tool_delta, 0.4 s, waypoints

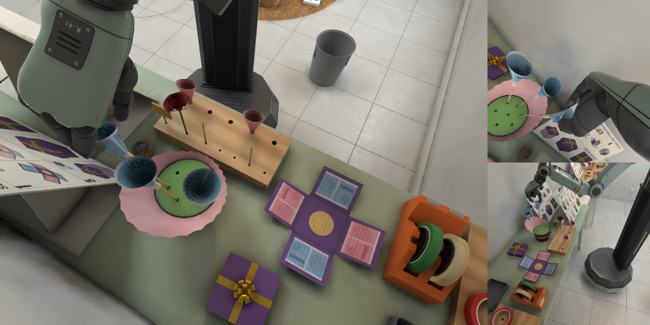R -168 307 208, -24 96 17, -38 7 -92, 20, tips 20 29 149, 20 84 150, 8 52 89, -13 48 80. Camera 1369, 3 89 46, 100 -4 0

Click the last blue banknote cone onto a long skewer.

R482499492495500503490t500506500i501492500m500500500r500500499
